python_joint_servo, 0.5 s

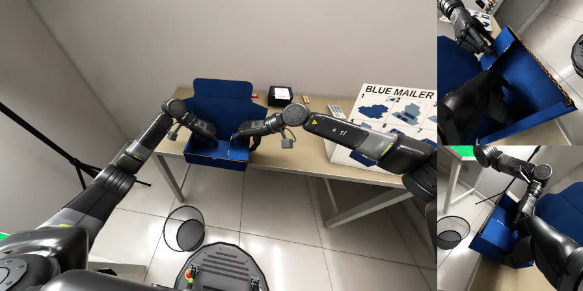R joints 87 33 -89 89 -66 46 135, 507 -7 867, 4 20 -98, 6 98 21, 39, tips 16 12 125, 16 88 125, 6 44 73, -10 40 65, -21 39 59. L joints 52 28 -32 85 73 -87 -59, 538 144 817, 15 0 -99, -2 100 0, 32, tips 14 -15 124, 15 -81 125, 6 -43 73, -10 -40 65, -22 -40 58. Torso joints 227. Base. Head 10 43. Camera 122 13 1310, 64 13 -76, 17 -98 -2
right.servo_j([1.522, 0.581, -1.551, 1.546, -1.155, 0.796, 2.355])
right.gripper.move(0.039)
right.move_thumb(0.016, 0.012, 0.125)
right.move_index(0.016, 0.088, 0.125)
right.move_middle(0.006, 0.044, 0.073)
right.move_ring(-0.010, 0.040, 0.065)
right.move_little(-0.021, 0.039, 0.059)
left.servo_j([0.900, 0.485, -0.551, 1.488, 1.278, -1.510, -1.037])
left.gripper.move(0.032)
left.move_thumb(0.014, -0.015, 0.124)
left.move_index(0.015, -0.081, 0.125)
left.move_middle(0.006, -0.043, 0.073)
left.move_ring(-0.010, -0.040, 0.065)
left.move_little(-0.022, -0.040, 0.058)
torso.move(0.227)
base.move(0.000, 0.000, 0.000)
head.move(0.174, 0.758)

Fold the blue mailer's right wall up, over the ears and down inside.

right.servo_j([1.610, 0.469, -1.639, 1.450, -1.208, 0.930, 2.434])
right.gripper.move(0.014)
right.move_thumb(0.016, 0.028, 0.123)
right.move_index(0.016, 0.070, 0.125)
right.move_middle(0.006, 0.044, 0.069)
right.move_ring(-0.010, 0.041, 0.062)
right.move_little(-0.021, 0.039, 0.056)
left.servo_j([0.887, 0.485, -0.556, 1.470, 1.274, -1.502, -1.055])
left.gripper.move(0.037)
left.move_thumb(0.015, -0.011, 0.124)
left.move_index(0.015, -0.082, 0.125)
left.move_little(-0.021, -0.040, 0.057)
head.move(0.176, 0.758)
